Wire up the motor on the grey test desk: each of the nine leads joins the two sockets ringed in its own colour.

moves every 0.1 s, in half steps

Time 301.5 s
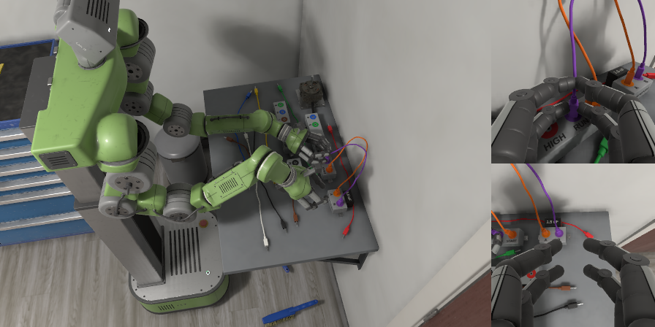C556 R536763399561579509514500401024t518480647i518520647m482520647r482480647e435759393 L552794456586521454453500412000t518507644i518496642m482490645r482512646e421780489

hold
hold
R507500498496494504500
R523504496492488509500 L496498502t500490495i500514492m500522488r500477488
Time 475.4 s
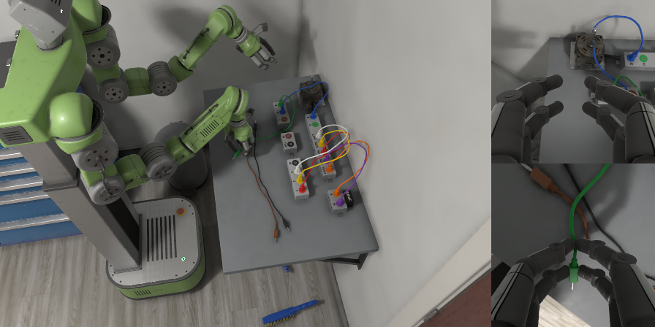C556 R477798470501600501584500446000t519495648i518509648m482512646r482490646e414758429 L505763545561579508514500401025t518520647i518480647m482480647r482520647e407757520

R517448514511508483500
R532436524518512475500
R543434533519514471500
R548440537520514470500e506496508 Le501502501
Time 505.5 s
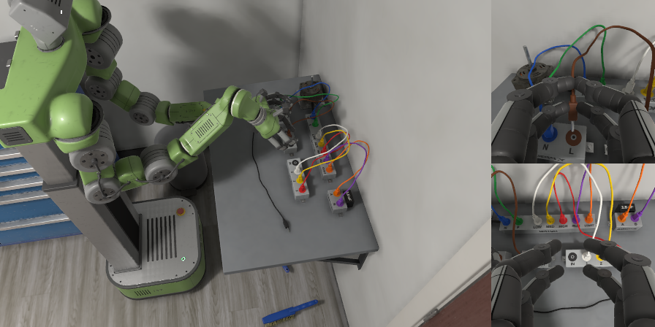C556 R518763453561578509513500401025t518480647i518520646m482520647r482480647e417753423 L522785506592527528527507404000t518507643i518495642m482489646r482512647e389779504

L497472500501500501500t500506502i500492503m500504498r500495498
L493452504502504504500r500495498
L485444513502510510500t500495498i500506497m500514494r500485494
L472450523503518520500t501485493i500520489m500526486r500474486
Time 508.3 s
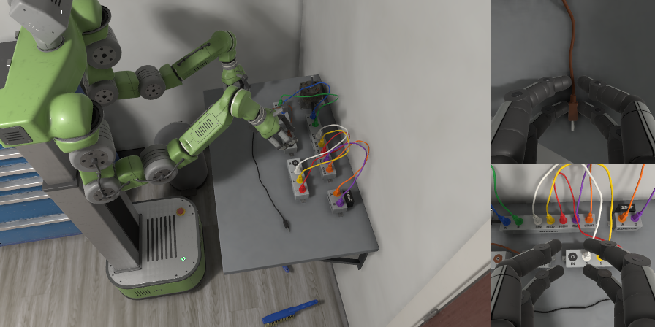C556 R518763453562578509513500401025t518480647i518520646m482520647r482480647e417753423 L475806539517596479423500436008t518513645i518489645m482488646r482513647e396761519

L499500499t500509502i500490502m500494500r500505500
Lt500508501i500491502m500492500r500507500
Li500494501m500492501r500507500
Lt500502500r500506500
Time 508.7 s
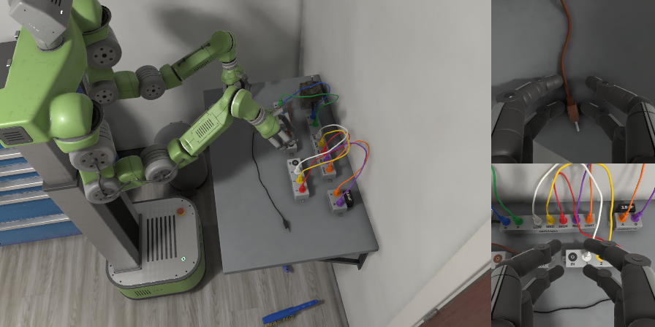C556 R518763453561578509513500401025t518480647i518520646m482520647r482480647e417753423 L475806539517596479423500436026t518521646i518479647m482482646r482519646e395761519

Li500499500r500505500
Lm500497500r500501500
Lt500499500
Li500501499
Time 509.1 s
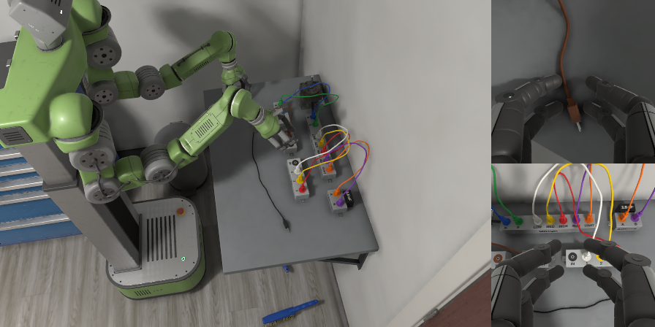C556 R518763453561578509513500401025t518480647i518520646m482520647r482480647e417753423 L475806539517596479423500436026t518521646i518479647m482479646r482521646e395761519

L499494499r500499500
L499480499i500501500e504498501
Re501496501 L499470499503500503500m500500501
L500464497514500511500m500501500
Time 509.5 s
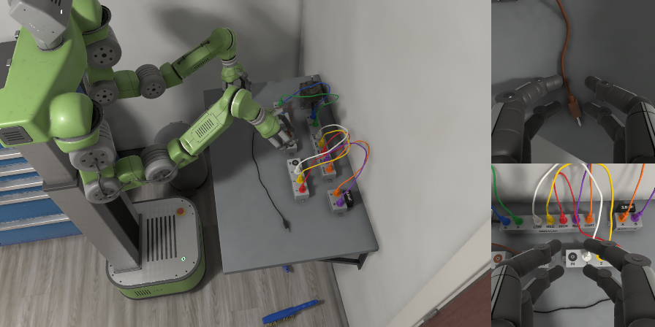C556 R518763453561578509513500401025t518480647i518520646m482520647r482480647e417752423 L475802539515597482424500436025t518521646i518480647m482478647r482521646e396760519

L501464496525498520500
L503466494528498523500m500501500
L503470494523498519500
L500482497513500512500
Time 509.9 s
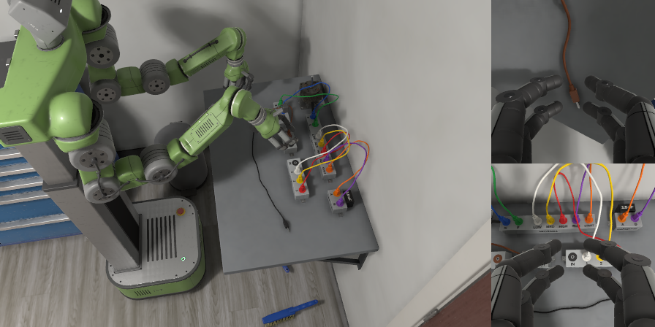C556 R518763453561578509513500401025t518480647i518520646m482520647r482480647e417752423 L475796538501600499424500435025t518521646i518480647m482479647r482521646e402753518

L497492500504500504500
hold
L496500499
L499502499500498500500
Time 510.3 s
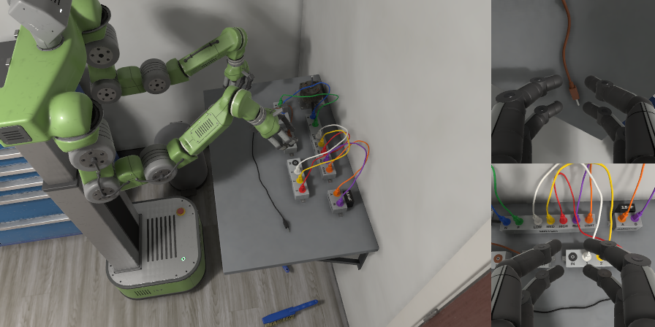C556 R518763453562578509513500401025t518480647i518520646m482520647r482480647e417752423 L475795539500600500424500434025t518521646i518480647m482480647r482521646e403752517

L499508499500490500500
L499514501500482500500
L496522504500474500500e497514500
Re504502501 L496526504500470500500e499520501
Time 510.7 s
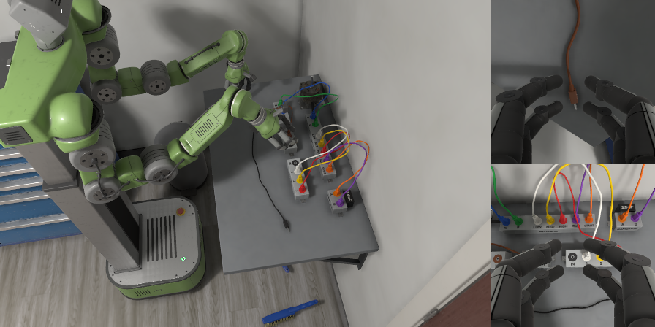C556 R518763453561578509513500401025t518480647i518520646m482520647r482480647e417752423 L474800539499600500435500424025t518521646i518480647m482480647r482521646e403753517

L497528503499470499500
L500528503500474497500
L499530501
L499524499t500497500i500503500m500503500r500497500
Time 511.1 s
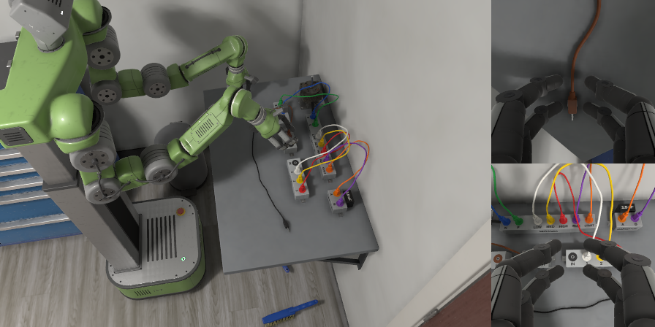C556 R518763453561578509513500401025t518480647i518520646m482520647r482480647e417753423 L475806540500600500447500415025t518520646i518480647m482480647r482520646e402757517

L499518499500500500500t500497499i500506498m500507498r500494498
L499510499t500500501i500501500m500501500r500500501
Lt500499500i500503499m500503499r500498500
Lt500492497i500511496m500511496r500489496
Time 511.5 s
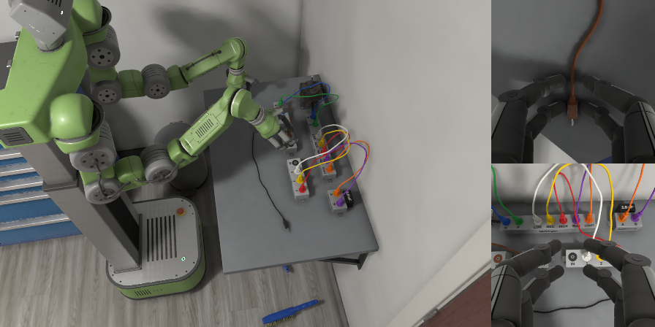C556 R518763453561578509513500401025t518480647i518520646m482520647r482480647e417753423 L475808540500600500447500415018t518518646i518484646m482484646r482517646e402758517

Lt500484493i500523490m500523490r500478490
Lt500478490i500530484m500530484r500470484
Li500523487
hold
L499494499m500527485r500472485
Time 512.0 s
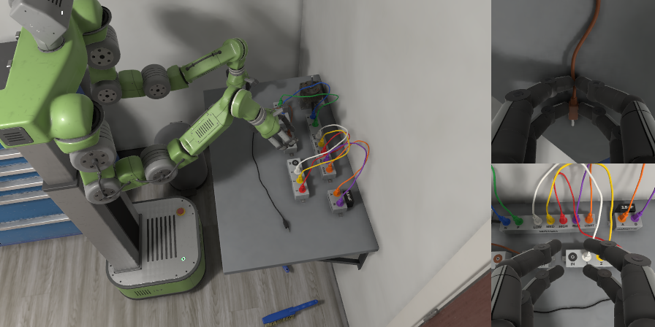C556 R518763453561578509513500401025t518480647i518520646m482520647r482480647e417753423 L475808540500600500447500415000t519509643i518493643m482490644r482512644e402758517

L499488499i500524487
L500482497
L500474497t500484492
L503466497
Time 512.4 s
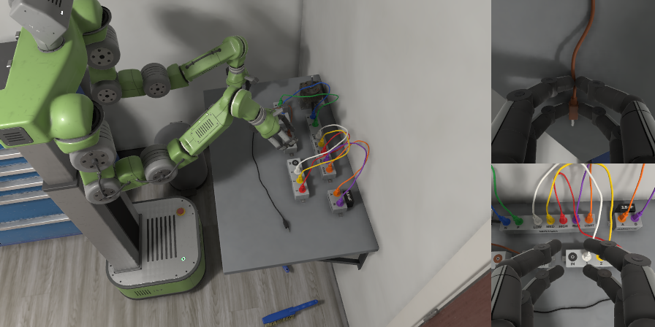C556 R518763453561578509513500401025t518480647i518520646m482520647r482480647e417753423 L475805540500600500447500415000t518509643i518494643m482490644r482512644e402756517

L504464496m500528485r500471485
L503470497i500524486
hold
Lt500483492
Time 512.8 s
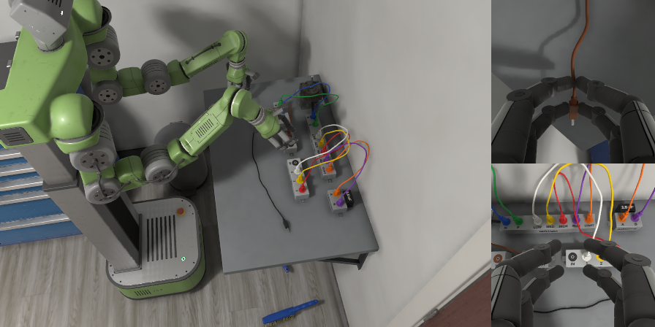C556 R518763453561578509513500401025t518480647i518520646m482520647r482480647e417753423 L476799539500600500447500415000t518509644i518494643m482490644r482512645e403753518

hold
hold
L499486499500498497500t500483491i500525485m500529484r500470484
L500472497500496492500i500526485
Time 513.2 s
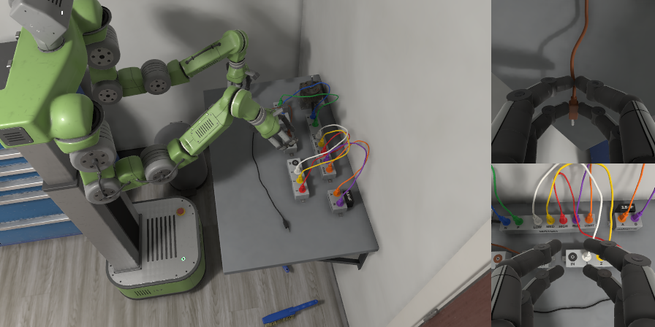C556 R518763453561578509513500401025t518480647i518520646m482520647r482480647e417753423 L476798539501600500448500415000t518509644i518493644m482490645r482512645e403753518

L511460488499490480500
L522456480498484470500r500470483
L530456474496482466500
L534460469496484466500
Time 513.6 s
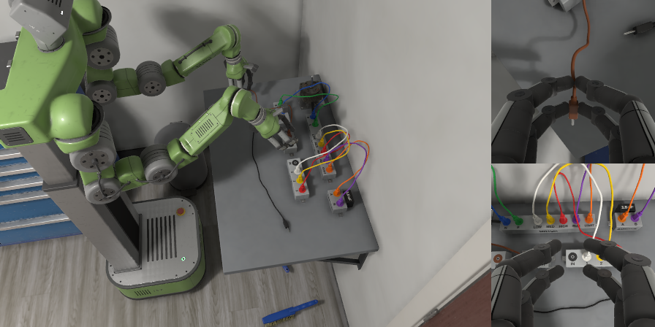C556 R518763453561578509513500401025t518480647i518520646m482520647r482480647e417753423 L481789536520598499457508410000t518509644i518493644m482490645r482512645e398754516

L537464469496484466500
L537468469496482466500
L536470468496482466500
L536472468495482465500
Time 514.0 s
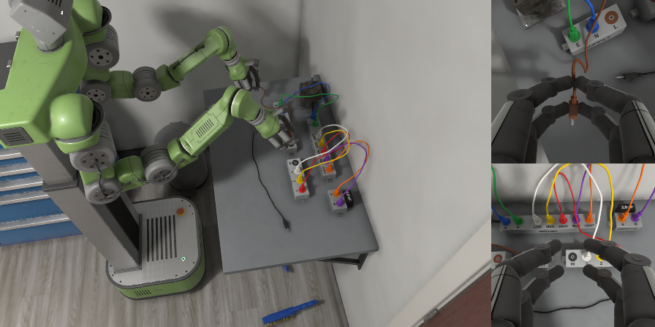C556 R518763453561578509513500401025t518480647i518520646m482520647r482480647e417753423 L490782529544590501472514405000t518509644i518493644m482490645r482512645e394757513

L536472468495482465500
L537472466498484465500
L537474466498484465500
L537474466496482466500
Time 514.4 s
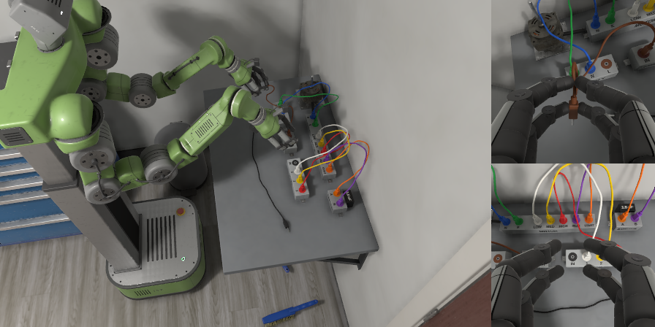C556 R518763453561578509513500401025t518480647i518520646m482520647r482480647e417753423 L499776522565576506489517402000t519509644i518493644m482490645r482512645e390763510

L537478466496482466500
L539480465498484465500
L539484465498484465500
L539488465495482465500
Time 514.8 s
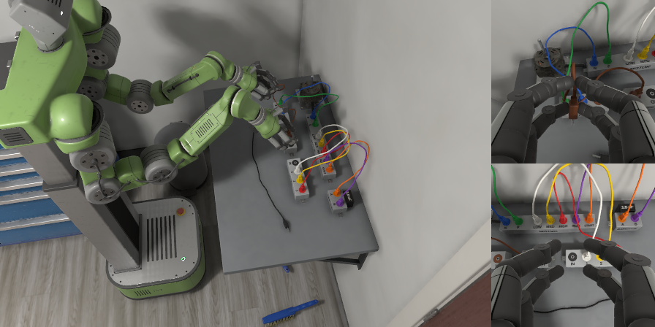C556 R518763453561578509513500401025t518480647i518520646m482520647r482480647e417753423 L509771515581557514506515401000t519509644i518493644m482490645r482512645e388767507

L540496463495482465500
L540506463498482465500
L534522469498482465500
L529538475498484468500
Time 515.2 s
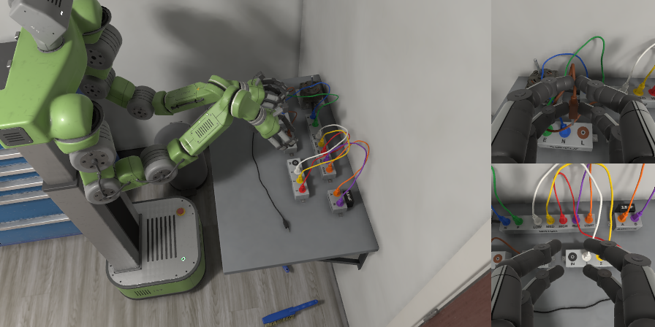C556 R518763453561578509513500401025t518480647i518520646m482520647r482480647e417753423 L518772508590536524523508403000t519509644i518493644m482490645r482512645e388773505

L518554484498492479500
L508560494500498492500
L501546499
L500526500
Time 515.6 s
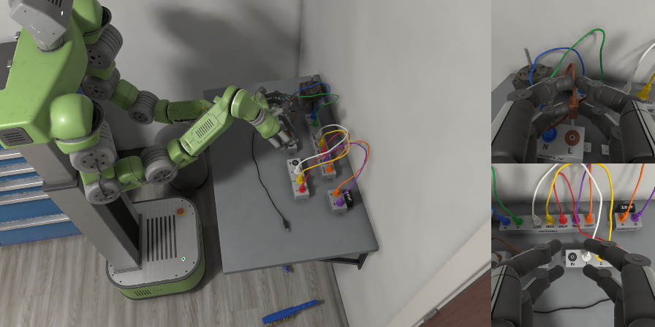C556 R518763453561578509513500401025t518480647i518520646m482520647r482480647e417753423 L521783506592528527527504404000t519509644i518493644m482490645r482512645e388777504

hold
L497502500
hold
L497500500
hold
L497500500
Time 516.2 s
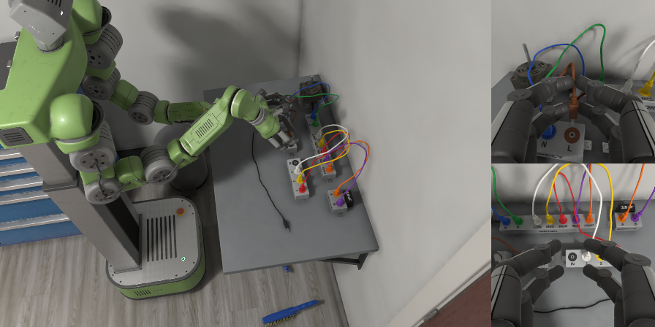C556 R518763453561578509513500401025t518480647i518520646m482520647r482480647e417753423 L521785506592528527527504404000t519509644i518493644m482490645r482512645e388778504

L494512500
L489524500
L492524500
L496518499
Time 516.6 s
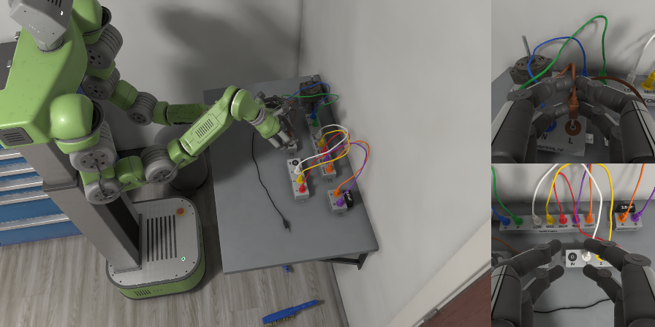C556 R518763453561578509513500401025t518480647i518520646m482520647r482480647e417753423 L520789506592528527527505404000t519509644i518493644m482490645r482512645e387779504

L497512500
L497510500
L497506500
L496504499
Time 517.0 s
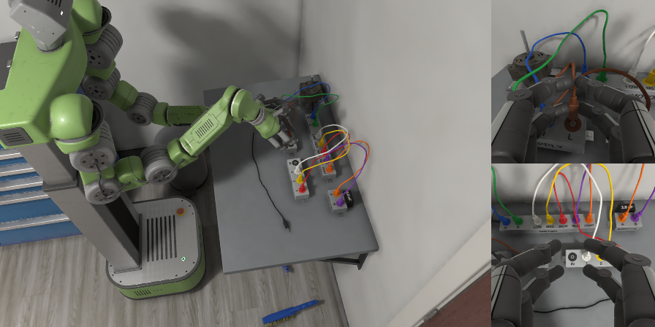C556 R518763453561578509513500401025t518480647i518520646m482520647r482480647e417753423 L520791506592527527527504404000t519509644i518493644m482490645r482512645e386780504

L487504499
L482502499
hold
L493502499m500530483
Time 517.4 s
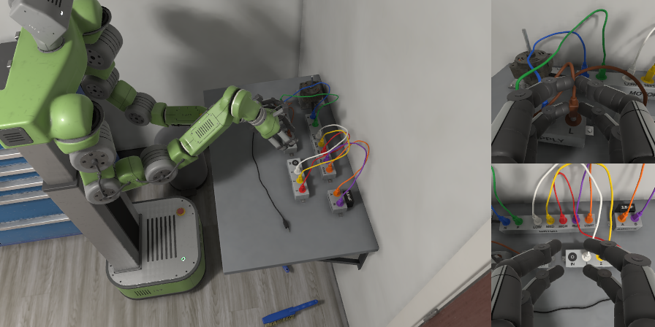C556 R518763453561578509513500401025t518480647i518520646m482520647r482480647e417753423 L518791505592527527527504404000t519509644i518493644m482490645r482512645e384780505

Lr500469483
L494502500t500482491
L494504500
L494514500
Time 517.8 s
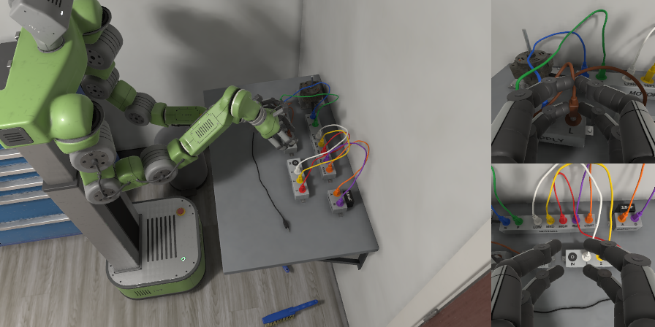C556 R518763453561578509513500401025t518480647i518520646m482520647r482480647e417753423 L518791505592527527527504404000t519509644i518493644m482490645r482512646e384780505

L494526500i500527484
L494534500m500530482
L496536502
L496536502
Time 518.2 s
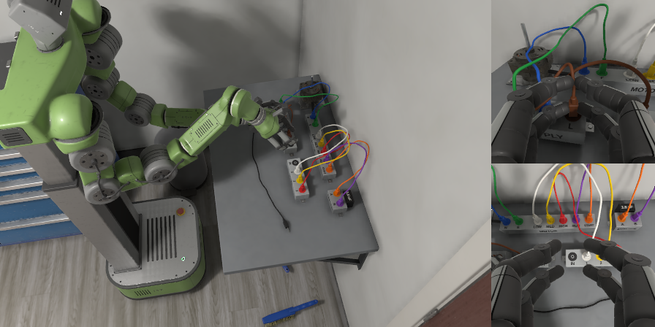C556 R518763453562578509513500401025t518480647i518520646m482520647r482480647e417753423 L518795505593526527527504404000t519508644i518493644m482490645r482512645e384781505

L494532500
hold
L494532500
hold
hold
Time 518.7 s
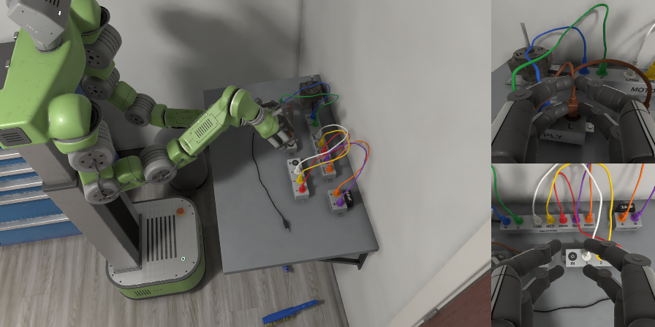C556 R517763453562578509513500401025t518480647i518520646m482520647r482480647e417753423 L518795505593525527527504404000t519509644i518493644m482490645r482511645e385781505

L494512500
L494496500
L494494500r500469482
hold
